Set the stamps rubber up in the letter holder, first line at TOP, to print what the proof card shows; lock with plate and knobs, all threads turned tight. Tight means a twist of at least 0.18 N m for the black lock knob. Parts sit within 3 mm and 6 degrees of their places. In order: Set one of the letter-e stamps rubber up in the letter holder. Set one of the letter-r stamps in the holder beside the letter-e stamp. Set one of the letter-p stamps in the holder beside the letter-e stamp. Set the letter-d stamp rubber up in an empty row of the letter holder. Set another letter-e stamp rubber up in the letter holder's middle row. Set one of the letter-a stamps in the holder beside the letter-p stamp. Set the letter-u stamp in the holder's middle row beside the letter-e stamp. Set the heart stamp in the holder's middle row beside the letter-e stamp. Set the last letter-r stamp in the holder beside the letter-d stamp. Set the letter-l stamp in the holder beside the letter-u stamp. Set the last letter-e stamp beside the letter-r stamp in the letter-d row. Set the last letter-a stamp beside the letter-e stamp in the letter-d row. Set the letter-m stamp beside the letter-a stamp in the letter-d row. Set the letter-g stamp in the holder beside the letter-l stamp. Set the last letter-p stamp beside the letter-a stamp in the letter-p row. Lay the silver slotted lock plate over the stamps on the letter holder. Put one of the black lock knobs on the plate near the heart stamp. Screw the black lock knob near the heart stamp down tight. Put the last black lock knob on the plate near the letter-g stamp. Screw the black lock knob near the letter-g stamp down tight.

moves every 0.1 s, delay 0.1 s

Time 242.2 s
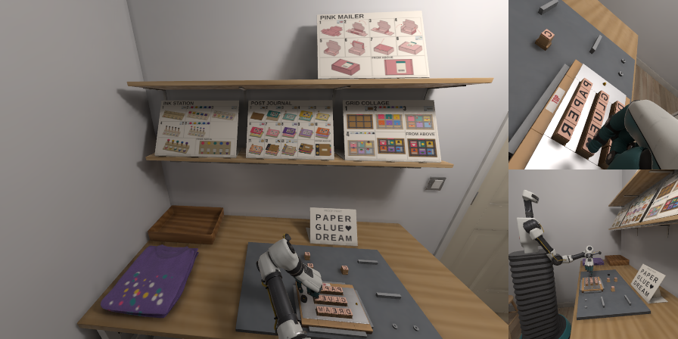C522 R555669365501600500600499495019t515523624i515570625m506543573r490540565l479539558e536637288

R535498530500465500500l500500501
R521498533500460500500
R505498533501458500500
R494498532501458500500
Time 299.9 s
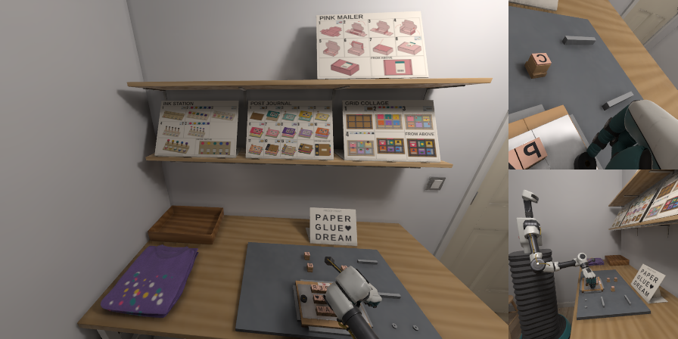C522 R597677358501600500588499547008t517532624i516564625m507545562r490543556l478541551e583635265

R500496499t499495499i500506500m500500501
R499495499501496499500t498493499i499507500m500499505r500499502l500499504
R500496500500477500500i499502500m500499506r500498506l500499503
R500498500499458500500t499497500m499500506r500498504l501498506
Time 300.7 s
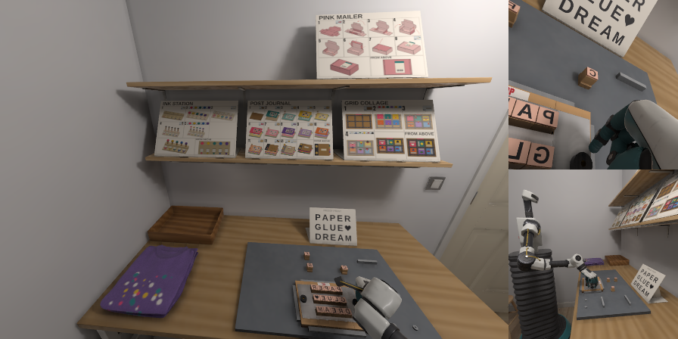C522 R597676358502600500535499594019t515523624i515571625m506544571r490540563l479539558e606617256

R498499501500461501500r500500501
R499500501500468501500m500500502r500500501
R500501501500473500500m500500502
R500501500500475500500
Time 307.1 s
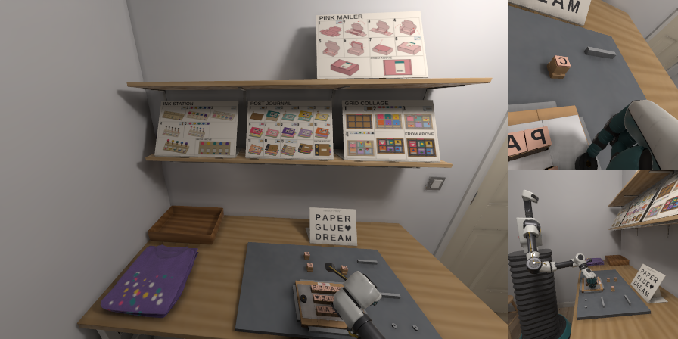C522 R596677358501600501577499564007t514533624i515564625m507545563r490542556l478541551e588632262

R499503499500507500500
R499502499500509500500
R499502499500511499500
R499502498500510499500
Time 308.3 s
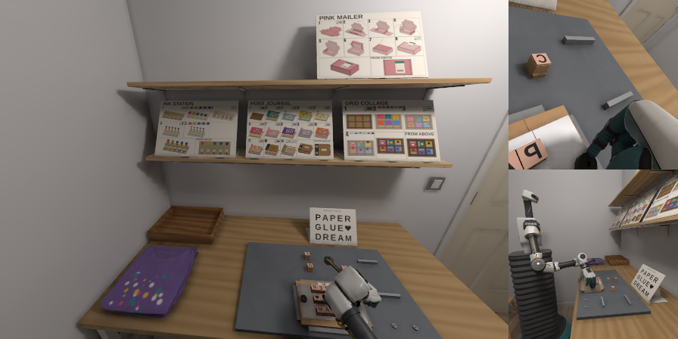C522 R596677358501600501589499545007t514533624i515564625m507545563r490542556l478541551e582635266

R499501499500507500500
R499500499500508499500
R499500499500507499500
hold
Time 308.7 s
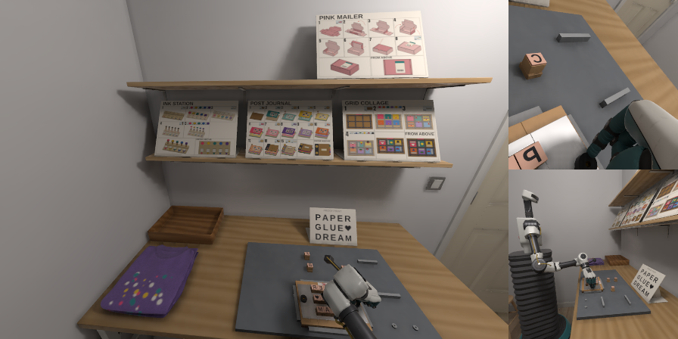C522 R596677358501600500592499539007t514533624i515564625m507545563r490542556l478541551e580636268

hold
R499498500500500500500
hold
hold
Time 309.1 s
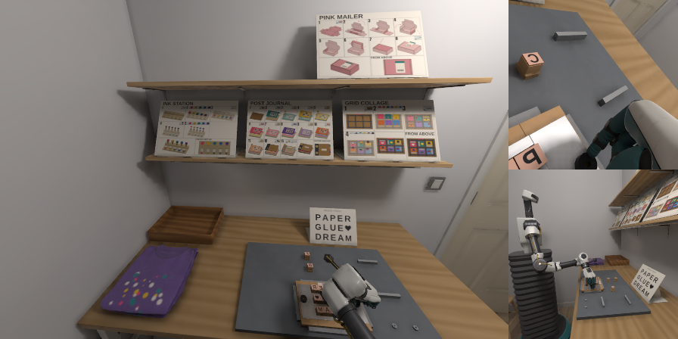C522 R596677358501600500592499539007t515533624i515564625m507545563r490542556l478541551e580636268

hold
R499499499t509527489i504475490
R499499499501499499500t504512497i502489497
R499498499t500499500i500501500
R499497499500499500500t500497500i500503500
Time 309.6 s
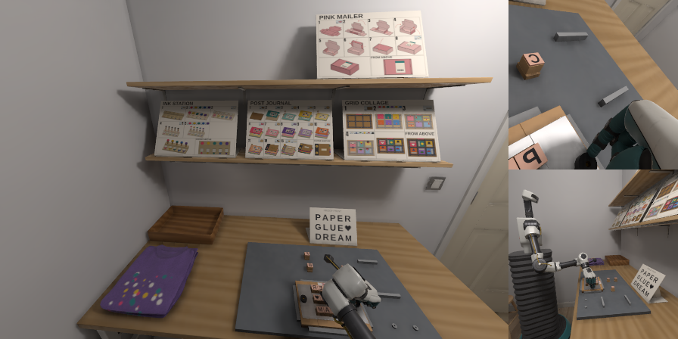C522 R596677358502600501592498540008t514532624i515565625m507545563r490542556l478541551e580636267

R500496499500499500500t501496500i500504500
R500495499500495500500t501492500i500505500m500499504r500500503l500500502
R499496499500477500500i500504500m500498507r500499504l500499503
R500498500500456500500t500496500i500501500m500499508r500497504l501497504
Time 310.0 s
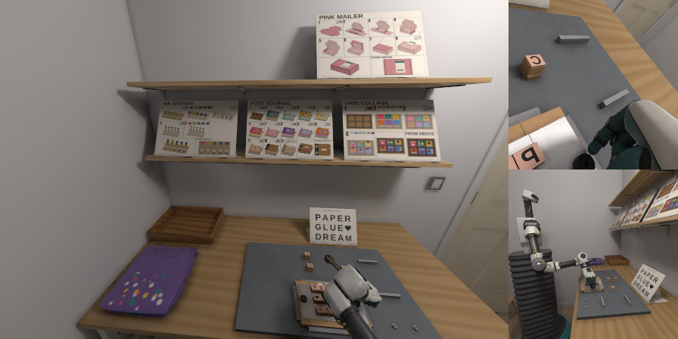C522 R596676358501600501588499547017t515526624i515570625m507544565r490542558l478541552e585634263

R500498499500446500500m499500506r500498505l501498505
R499498499500445500500m499500505r500500504l500500503
R498498500500450500500m500500502r500500504l500500503
R497499501500457501500m500500502
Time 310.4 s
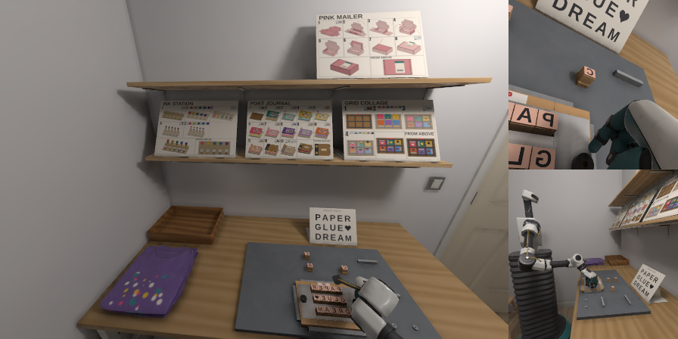C521 R596676358502600501530499595019t515523624i515571625m506543573r490540563l478539557e608614256

R498500501499461501500r500500502
R499500501500467501500l501500501
R500500501500473501500r500500501
R500500500500474500500
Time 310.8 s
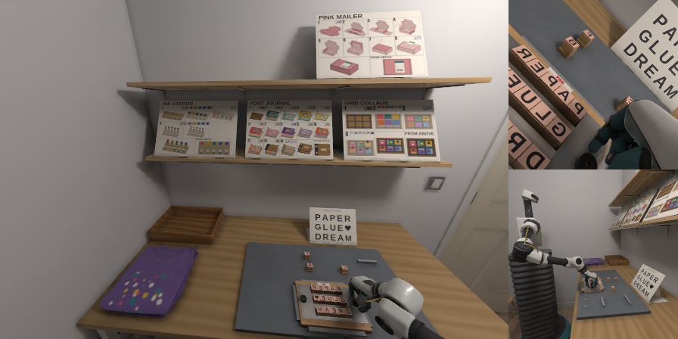C522 R596677358501600500478500597019t515523624i515570625m506543574r490540565l479539559e616600260

R500501500500475500500t500503500i500497500
R499501500500483500500t501511498i502489498m500500498r500500498l500500499
Rt501519495i503482495m500500497r500500497l500500497
Rm500500497
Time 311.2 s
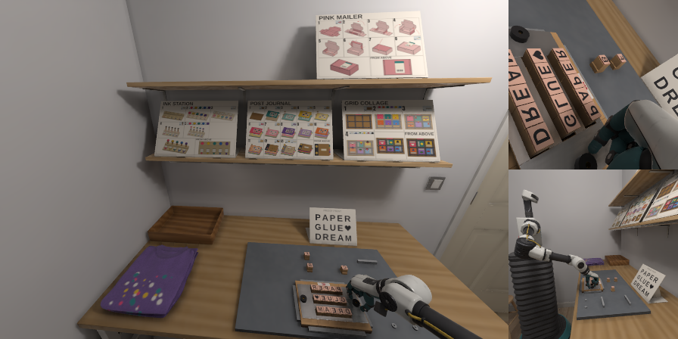C522 R596677358501600501450500587011t516528623i516565624m506543573r490540565l479539559e617598264

Rt499493501i499506501m500500502r500500502l500500502
Rt499496501i499504501
R498499499t500510498i500491498m500500501r500500501l500500501
R497499499t502524492i503477492m500500497r500500497l501500497
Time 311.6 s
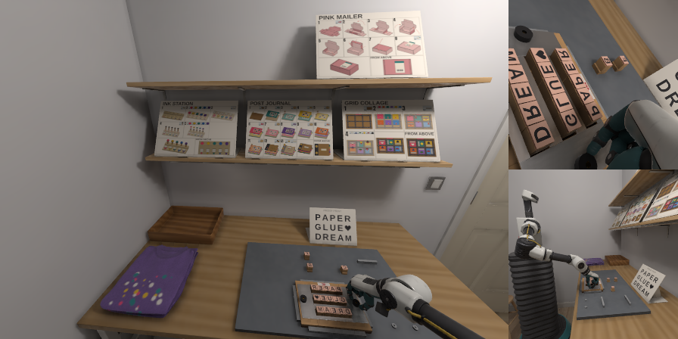C522 R596677358501600501450500587010t516529623i516566624m506543573r490540566l479539559e617598264

Rt503530488i504471488l501500497
Rm500500497r500500497l501501497
Rt503529488i503472488m500500497r500500497l501500498
R497499499i502472488m500500497l500500498
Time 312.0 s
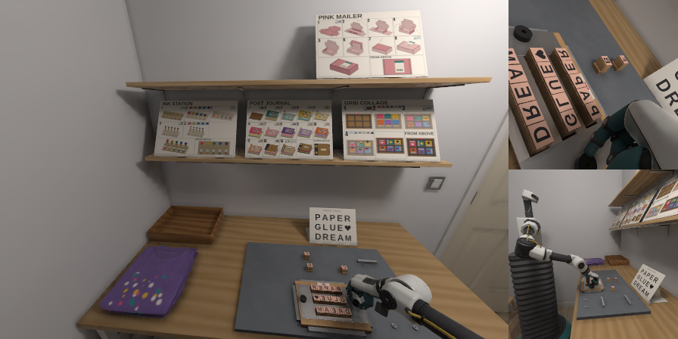C522 R596677358501600501450500587007t516532623i519563624m506543569r490540562l479540555e616598264

R497500499m500500497r500500497l500500498
R497501499t503529488m500500497l500500498
Ri505473488m500500497r500501497l500501498
hold
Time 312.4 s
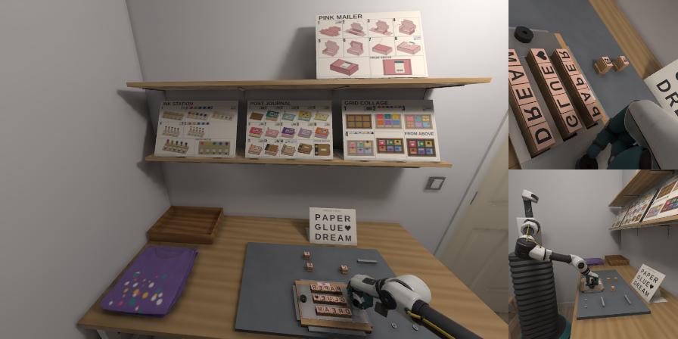C522 R596677358501600501450500587007t515531623i515563624m506543565r490540559l479540553e616598264

Rm500501498l500501499
Rr500501499l500501499
R498502499
R498502499500506500500
R498502499500514500500m500501499r499501499l500501499
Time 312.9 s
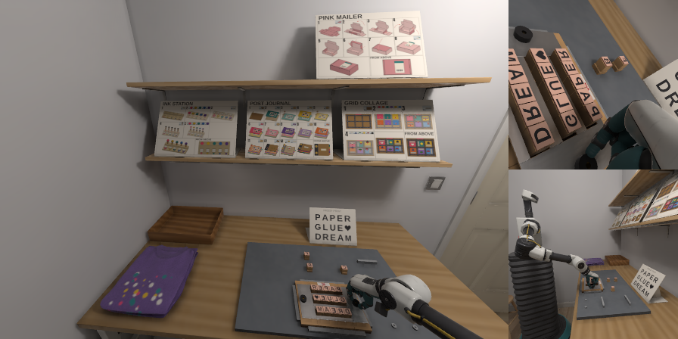C522 R596677359501600501453499588007t515531623i517563624m506544563r490541557l478541552e616599264

R498502499500518500500
R498502499500519500500t506530488r499501499
R499501500500518500500
R499501500500517500500
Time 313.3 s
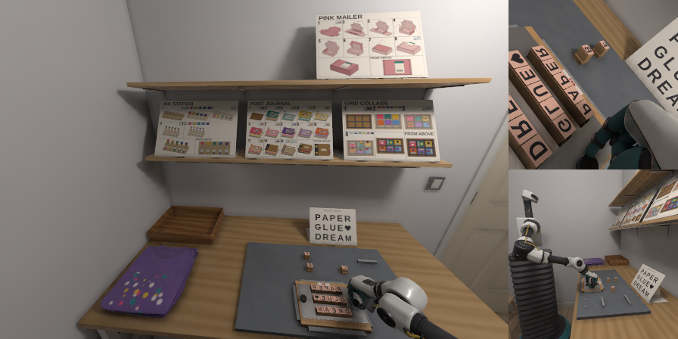C521 R596677358500600501477499597007t511532623i518563624m506545562r490542556l478542551e615603260

R499501500500517500500t511529488r500501500
R499501500500516500500
R500501500500514499500t514529487
R500501500500513499500
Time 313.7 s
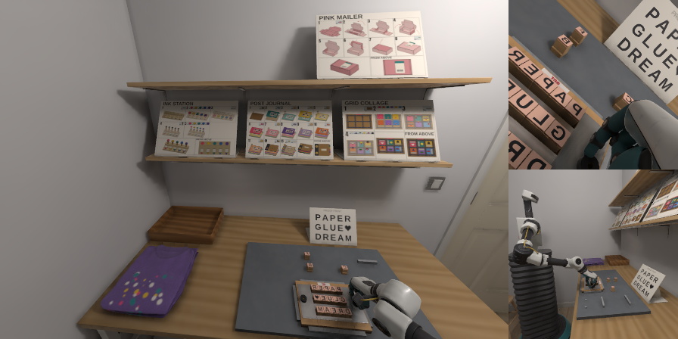C522 R596677358501600501499499600006t508532623i519562624m506545562r490543556l478542551e613608257

R500501499500513500500t516530487
R500501499500513500500
R500501500500511500500t518529487
R500501500500507500500
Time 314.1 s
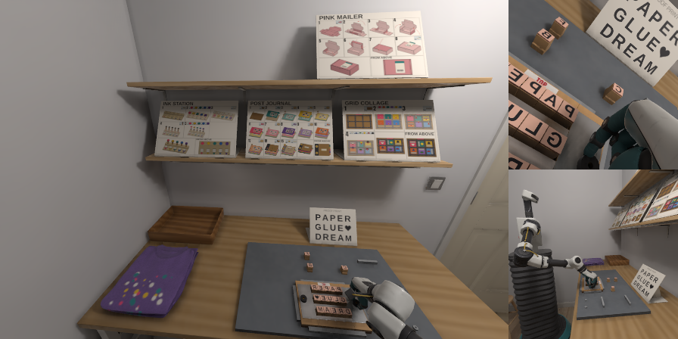C522 R596677358500600501514499599006t508533622i519562624m506545562r490543556l478542551e610612256

R500501499500505499500t520530487
R500501499500505499500
R500501500500506500500
R500501499500506500500
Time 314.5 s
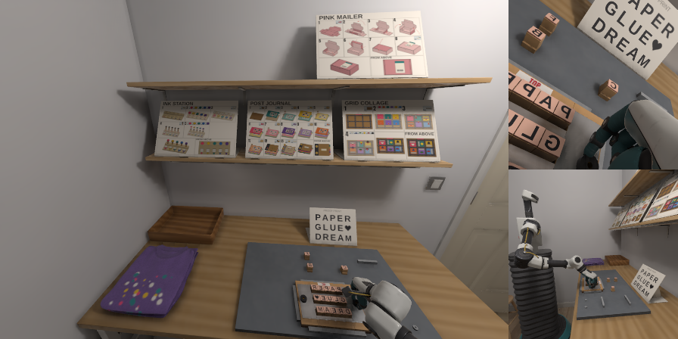C522 R596677358501600502521498598007t509532623i519562624m506545562r490543556l478542551e608614256

R500501499500505500500t520530486
R499501500499505500500
R499501499499505500500
R499501499500505500500
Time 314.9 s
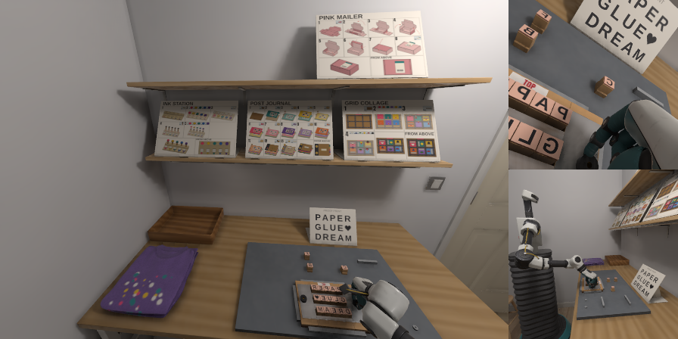C522 R596677358501600501526499596007t511532623i519563625m506545562r490543556l478542551e607616256

R499501499500505500500
R499501499500506500500
R499501499500506500500
R499501499500505500500
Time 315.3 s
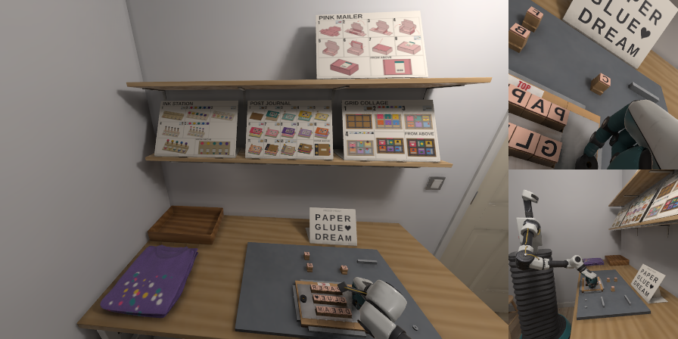C522 R596677358501600501532498595007t512532623i519563625m506545562r490543556l478542551e605618256

R499501500500505500500
R499501500500505500500
R499501499500506500500
R499501499500506500500
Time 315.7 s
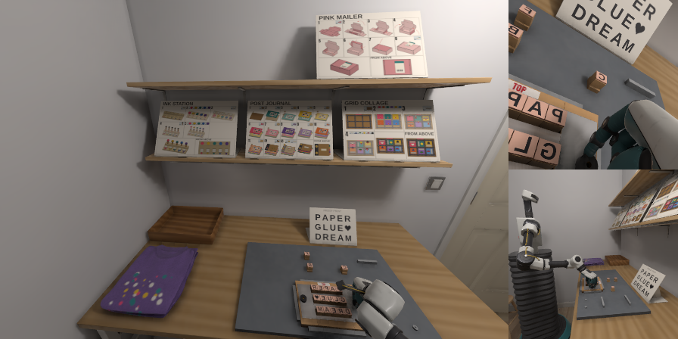C522 R596677358501600501537498593007t512532623i519563625m506545562r490543556l478542551e604620256

R499501500500508500500
R499501500500511500500
R499501499500513500500
R499501499500513499500
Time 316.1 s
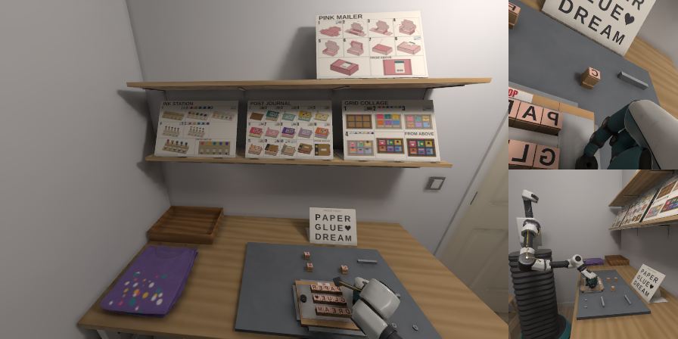C522 R596677358501600502549498587007t512532623i519563625m506545562r490543556l478542551e600623256

R499501500499511499500
R499501499499508500500
R499501499500506500500
R499501499500506500500
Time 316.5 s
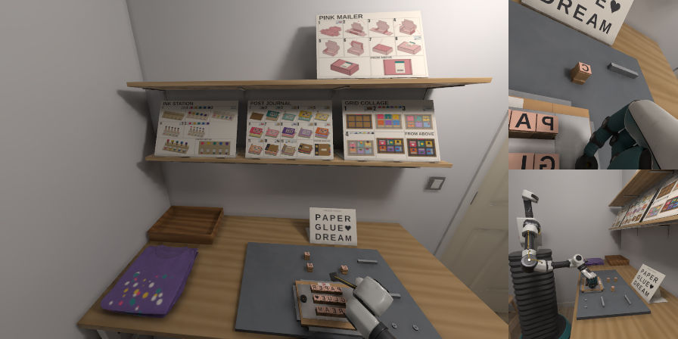C522 R596677358501600501558498582007t512532623i519563625m506545562r490543556l478542551e597627257

R499501499500506500500
R499501499500506500500
R499501499500508500500
R499501499500511500500
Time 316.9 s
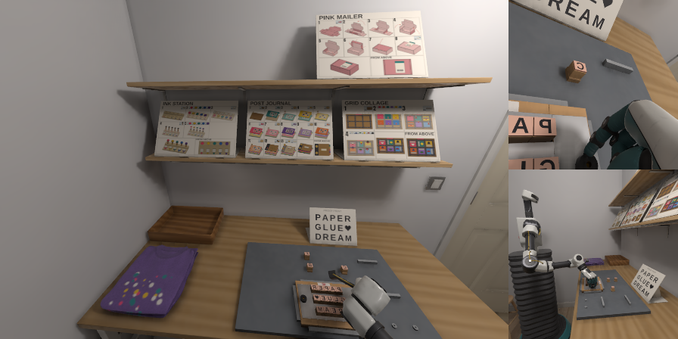C522 R596677358501600501564498577007t512532623i519563625m506545562r490543556l478542551e594628258

R499501499500513500500
R499501499500513500500
R499501499500511500500
R499501499499508500500
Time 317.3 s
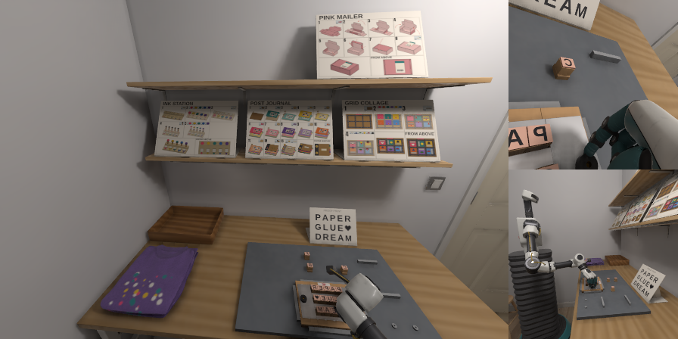C522 R596677358501600501575498567007t512532623i519563625m506545562r490543556l478542551e590632260

R499501499499506499500
R499501499500506499500
R499501499500506500500
R499501499500505500500
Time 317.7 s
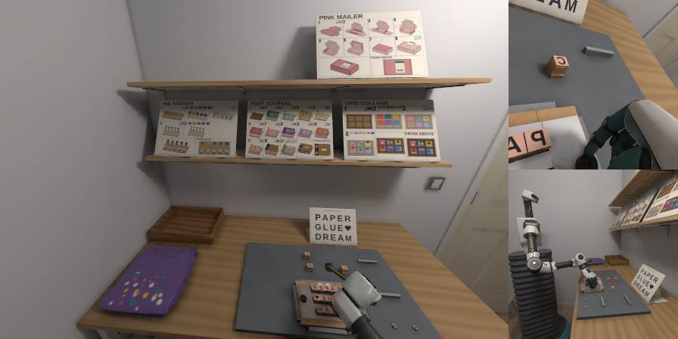C522 R596677358501600501579498562007t512532623i519563625m506545562r490543556l478542551e587633262

R499501499500505500500
R499501499500506500500
R499501499500506500500
R499501499500506500500
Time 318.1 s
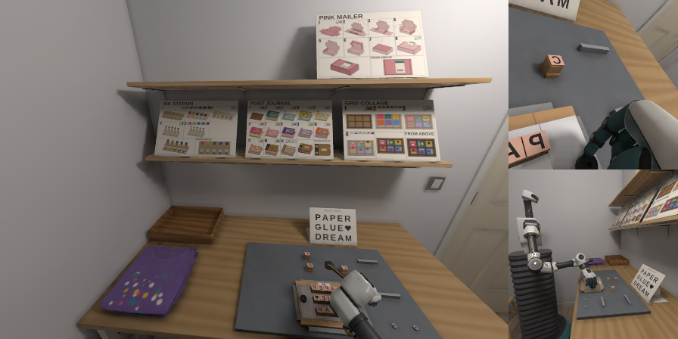C522 R596677358501600501582498557007t512532623i519563625m506545562r490543556l478542551e586634263

R499501499500506500500
R499499500500499500500
hold
Rt507524489
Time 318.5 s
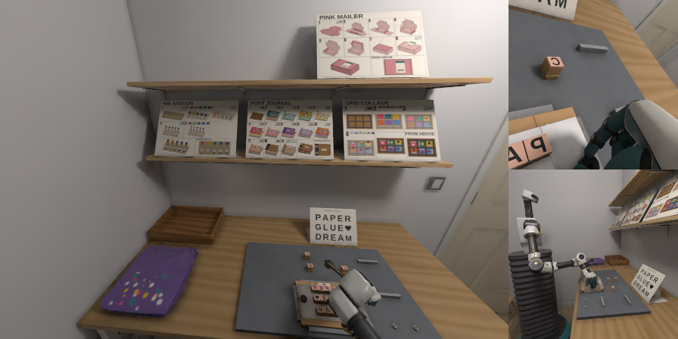C522 R596676359502600502582498558000t529554614i518556623m506545562r490543556l478542551e586634263

Rt490504500i502478490
Rt489497504i502482492
Rt490494505i501488495m500500501l500500501
R497500493t490487507i500494498m500500499r500501498l500500499
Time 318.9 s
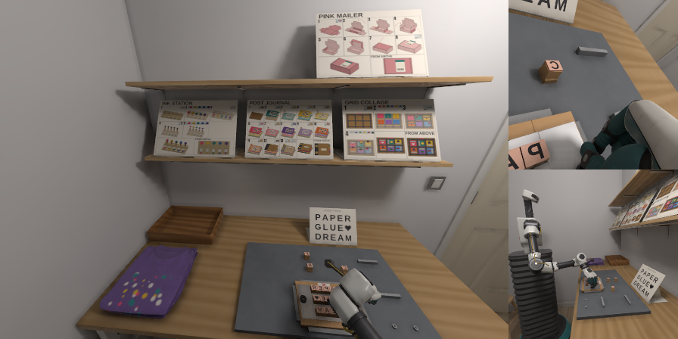C522 R596676359502600502582497557000t526557614i516556623m506545562r490543556l478542551e585634262

R497496491498500501500t490479508i499502501m500501497l500501498
R497492491497500501500t491477508i499504501m500500498l500500499
R498492493498500500500t494481505i499504501m500500502r500498502l500499501
R499493497t498486503i500505500m500498510r500497508l501497507
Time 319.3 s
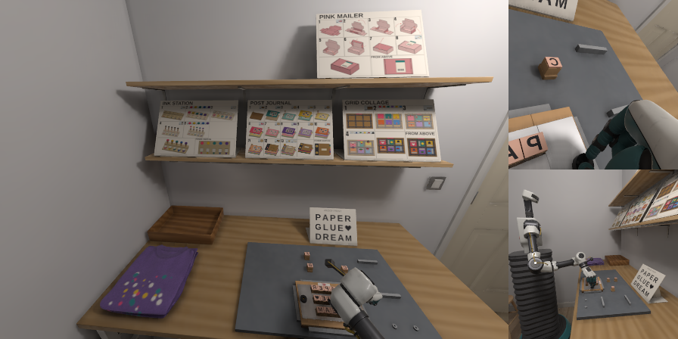C522 R595674357501600500582500558004t517535622i515562625m506545561r490543555l477542550e587633262

R500496500500499500500t498489502i499508501
Ri500506500m500499506
Rm500500502r500500502
Rm500500502r500500502l500500502
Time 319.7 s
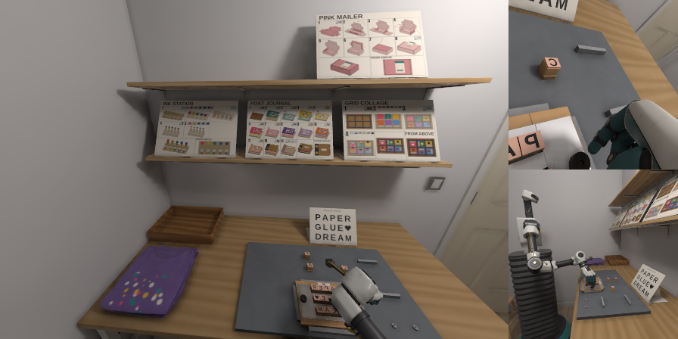C522 R595674357501600500581500558017t515524624i515569625m507544570r490541562l478540556e588632262

R499498499500499500500m500500502r500500502
R499498499500497500500m500500502r500500502
R499498500500493500500m500500502r500500502l501500502
R499498500500486500500m500500502
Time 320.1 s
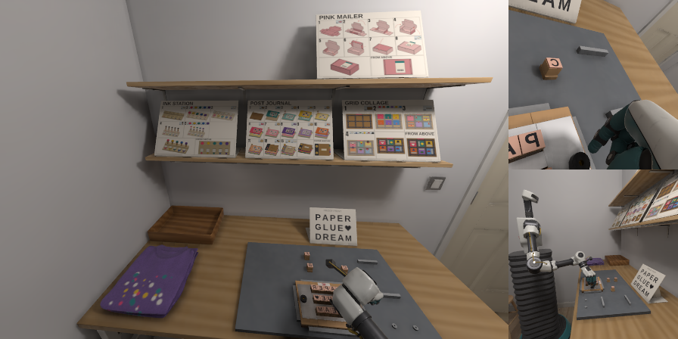C522 R596674357501600500578500563018t515524624i515570625m507543572r490541565l478539558e590631262

R499499500500475500500m500500502
R499499500500465500500
R499498500500458501500
R499498500500456501500
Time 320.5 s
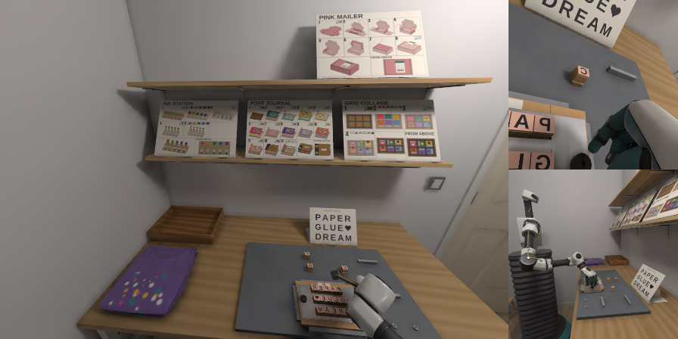C522 R596674357501600499540500591018t515524624i515570625m507543574r490541566l479539559e606617256

R499498500501457501500
R499498500500460501500
R498497501500466501500
R499497501501472501500
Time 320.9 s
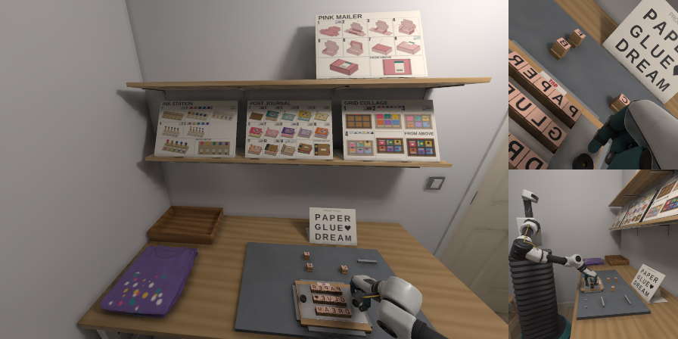C522 R595674357500600500483500599018t515524624i515570625m507543574r490541566l479539559e618596260

R500498500500476501500
R500498500500480500500
R499498500500484500500
R498498499500490500500
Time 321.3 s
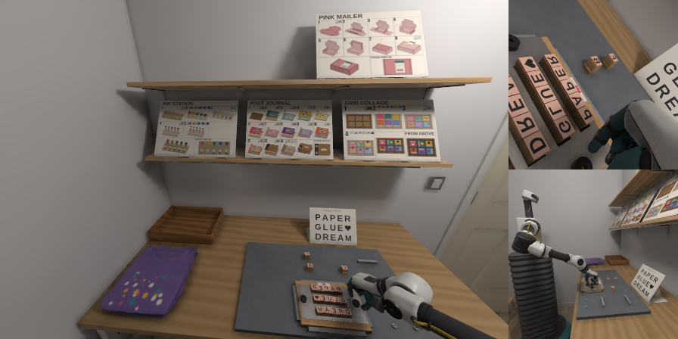C522 R596674357500600500454500589018t515524624i515570625m507543574r490541566l479539559e619590265

hold
R499498499500499500500
hold
hold
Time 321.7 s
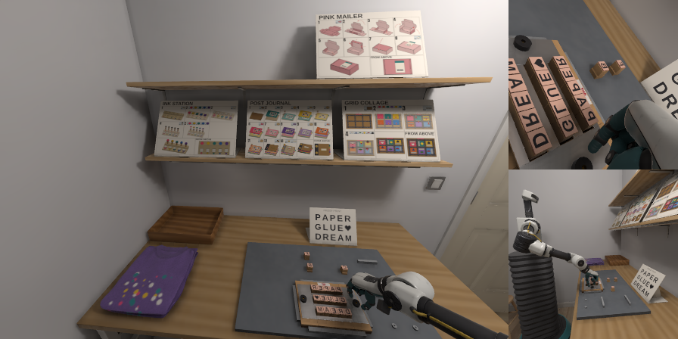C522 R596673357499600500450499587018t515524624i515570625m507543574r490541566l479539559e619590265

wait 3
R497498500
hold
hold
R499499499
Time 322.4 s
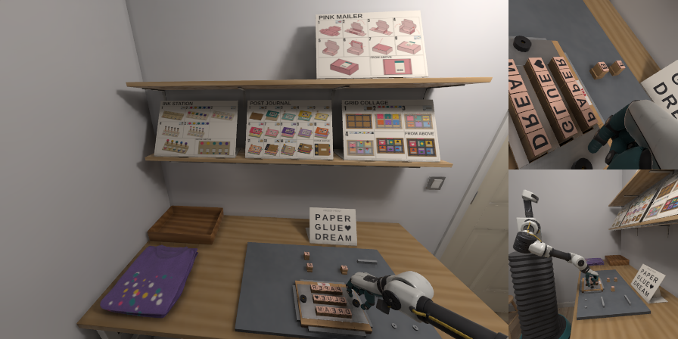C522 R595673358500600500450499587018t515524624i515570625m507543574r490541566l479539559e619590265

hold
R499500499
R500503500
R501507501
R500507500
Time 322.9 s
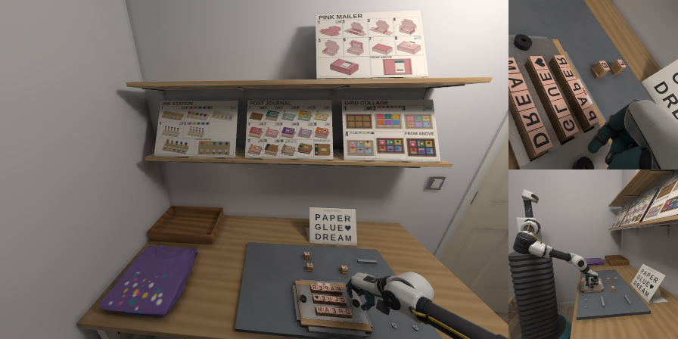C522 R596675358499600500451500587018t515524624i515570625m507543574r490541566l479539559e618594264

R498505499500499500500
hold
R499500500
hold
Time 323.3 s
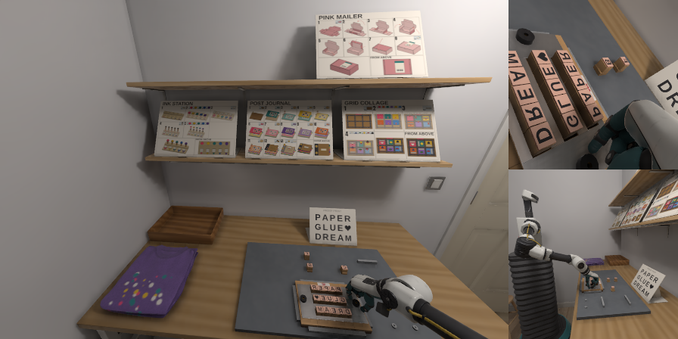C522 R596677358499600500450500586018t515524624i515570625m507543574r490541566l479539559e617597264

hold
R500500500500501500500t500505500i500496500
R500500501
Rt500505500i500496500
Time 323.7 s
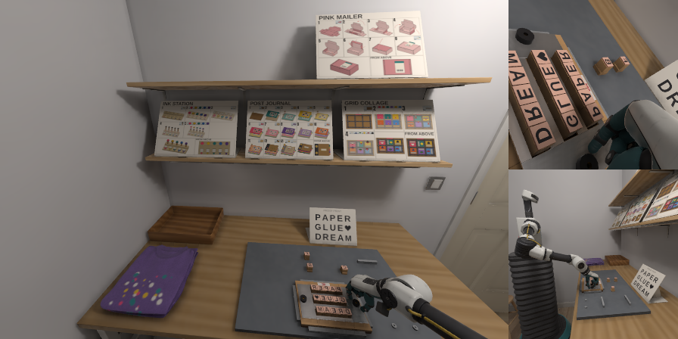C522 R596677358499600500450500587016t515525625i515568625m507543574r490541566l479539559e617598264

Rt500505500i500496500
Rt500506500i500496500
R499501500i499500500
R499502500t500506500i500501500
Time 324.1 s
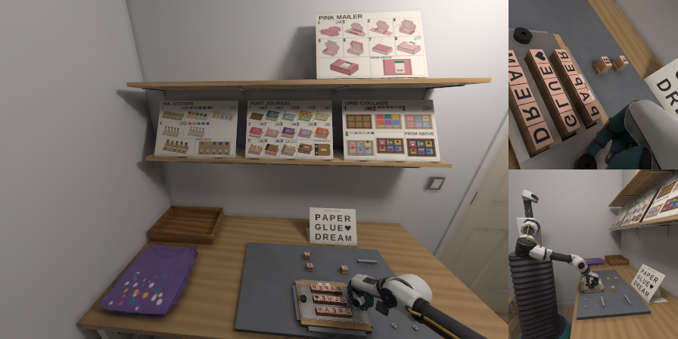C522 R596677358499600500450500587011t516528625i515566626m507543574r490541566l479539559e617598264

R499503500t500513496i501488496m500500499r500500499l500500499
Rt502525490i504475491m500500497r500500497l500500497
Rt503534484i506467485
Rm500500497r500500497
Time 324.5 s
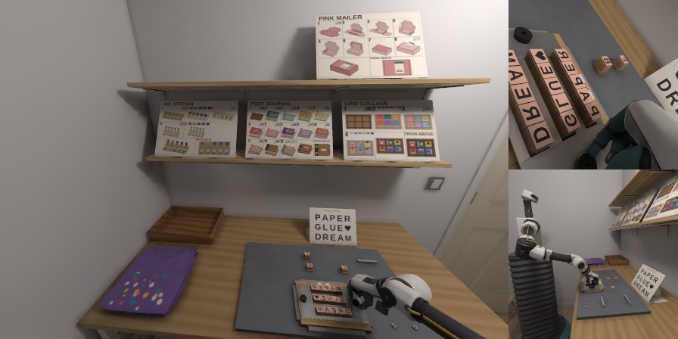C521 R596677359500600500450500587008t516531624i515564625m507543572r490541564l479540558e616599265

Rt502532486i506469486m500500497r500500497l501501498
R499502499500501500500m500500497l501501498
R499502499500506500500m500500497r500500497l501501498
R499502499500512500500m500500497l500500498
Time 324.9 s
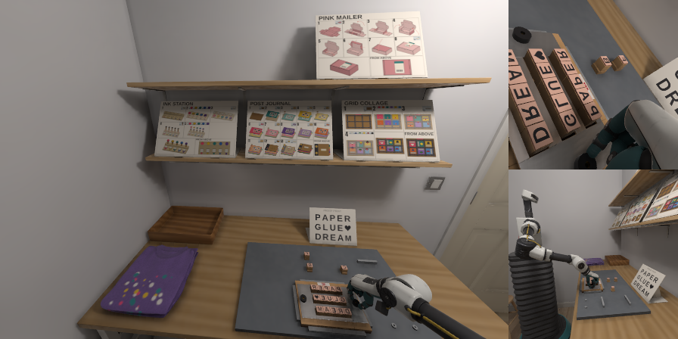C521 R596677359499600500452500588007t516531624i515564625m507544569r490541561l479540555e616598264

R498502499500515500500m500500497r500501497l500500498
R499502500500515500500
R499502500500515500500t505532486m500500497r500501498l500501498
R499502500500514499500
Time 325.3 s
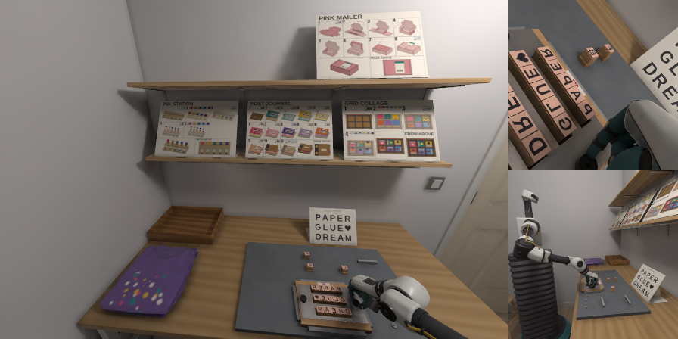C521 R596677359499600500471499596007t513531624i516563625m507544565r490541558l479541553e616601261

R500502500500508499500
Rt509532486m500501499r500501499
R500502500500501500500
hold
Rt511532486
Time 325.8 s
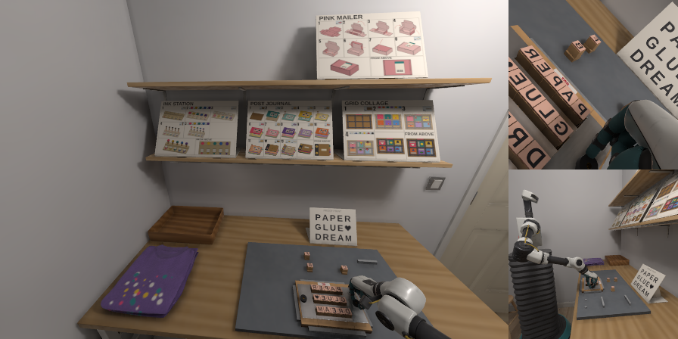C521 R596677359499600501481499598007t511532624i516563625m507545563r490542556l478541551e615603260

R500502500500502500500
R501502500500507500500
R501502499500512500500
R501502499500515499500
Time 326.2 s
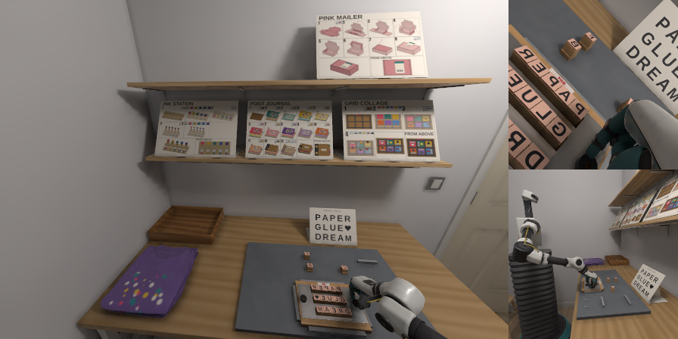C522 R596677359499600501489499599007t511532624i516563625m507545563r490542556l478541551e614605259

R500502499500515499500t513532486i505471487r499501499
R500502499500510500500
hold
hold
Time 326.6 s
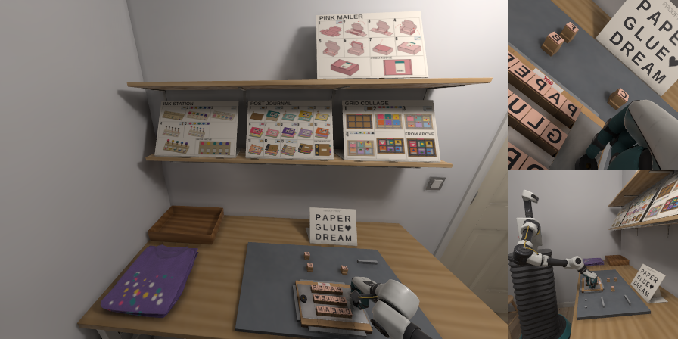C522 R596677359500600501503499600007t510532623i516563625m507545563r490543556l478541551e613608257

R501503499499504500500t516532486
R501503499499506500500
R501503499500507500500
R501503499500506499500t517533485
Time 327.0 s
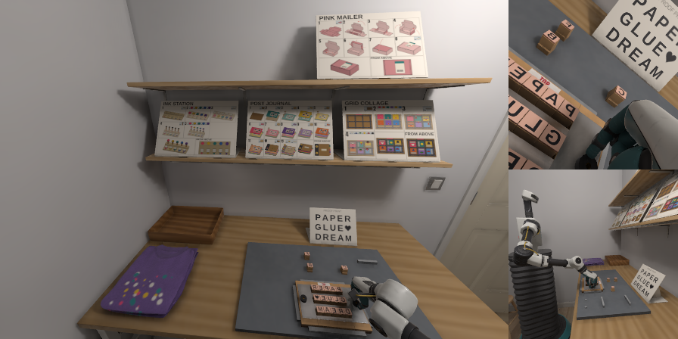C522 R596677359500600501508499600007t510532624i516562625m507545563r490543556l478541551e612610257

R500503499499505500500
R500503499499503500500
hold
Rt519533485
Rt514526490i503478491
